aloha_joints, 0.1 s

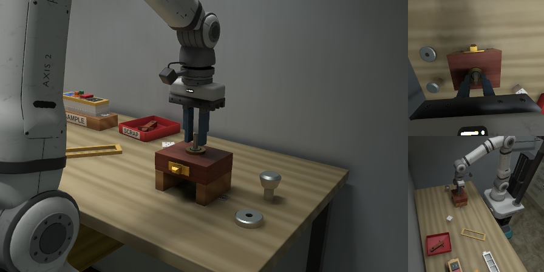R joints -1 5 116 0 58 1, 470 6 120, 1 0 -100, 0 100 0, 24. Torso joints 386. Camera -210 -453 393, 80 51 -31, 55 -83 4
[-0.013, 0.084, 2.029, 0.003, 1.016, 0.013, 0.22, 0.386]

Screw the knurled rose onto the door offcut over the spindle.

[-0.011, 0.065, 2.004, 0.003, 1.059, 0.002, 0.58, 0.386]
